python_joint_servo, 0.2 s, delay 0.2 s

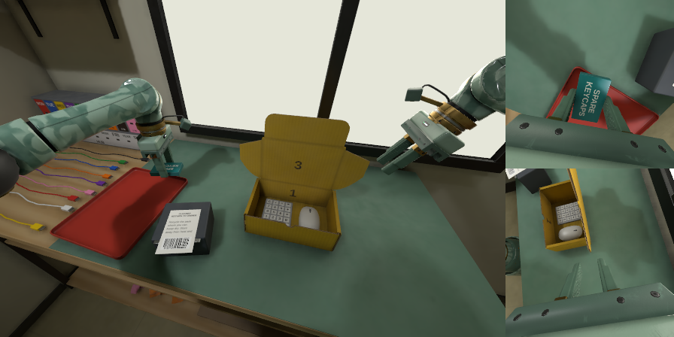R joints 114 37 -90 63 151 -102 -31, 647 -200 187, 0 48 -88, 100 1 0, 30. L joints 102 53 -81 76 127 -118 -12, 601 388 100, 0 -1 -100, -96 -27 1, 49. Torso joints 193. Base. Head 14 38. Camera 218 21 457, 76 19 -62, 24 -97 0
right.servo_j([1.987, 0.639, -1.566, 1.108, 2.635, -1.779, -0.548])
right.gripper.move(0.030)
left.servo_j([1.784, 0.927, -1.416, 1.329, 2.213, -2.053, -0.210])
left.gripper.move(0.049)
torso.move(0.193)
base.move(0.000, 0.000, 0.000)
head.move(0.245, 0.664)

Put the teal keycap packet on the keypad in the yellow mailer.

right.servo_j([1.988, 0.639, -1.566, 1.109, 2.635, -1.779, -0.548])
left.servo_j([1.883, 0.878, -1.538, 1.490, 2.270, -2.007, 0.459])
left.gripper.move(0.047)
